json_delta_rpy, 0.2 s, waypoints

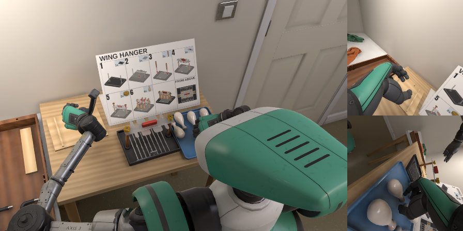R 496 -166 26, 50 5 -87, -9 100 1, 16, tips 15 25 124, 15 69 125, 6 44 74, -10 40 66, -21 39 59. L 597 282 215, 66 -38 -64, -50 -87 1, 29, tips 15 -24 124, 24 -69 125, 6 -69 125, -10 -40 66, -22 -40 60. Base. Camera -262 342 1166, 59 -29 -76, -36 -93 8

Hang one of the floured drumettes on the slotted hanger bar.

{"right": {"position": {"x": 0.2, "y": 0.0, "z": -5.3}, "rotation": {"roll": 0.0, "pitch": -0.1, "yaw": 0.0}, "thumb": {"thumb_x": 0.1, "thumb_y": -0.2, "thumb_z": 0.0}, "index": {"index_x": -0.1, "index_y": 0.6, "index_z": 0.0}, "middle": {"middle_x": -0.1, "middle_y": -0.1, "middle_z": -0.7}, "ring": {"ring_x": 0.0, "ring_y": 0.4, "ring_z": -0.1}, "little": {"little_x": 0.2, "little_y": 0.0, "little_z": 0.1}}, "left": {"position": {"x": -0.1, "y": 0.1, "z": 0.1}, "grip": 0.31, "thumb": {"thumb_x": -0.2, "thumb_y": 0.2, "thumb_z": 0.0}, "index": {"index_x": 0.5, "index_y": 0.1, "index_z": 0.0}, "middle": {"middle_x": 0.0, "middle_y": 0.1, "middle_z": 0.0}, "ring": {"ring_x": -0.1, "ring_y": -0.2, "ring_z": -0.6}, "little": {"little_x": 0.1, "little_y": 0.0, "little_z": 0.1}}, "base": {"forward": 0.0, "left": 0.1, "turn_left": 0.0}}
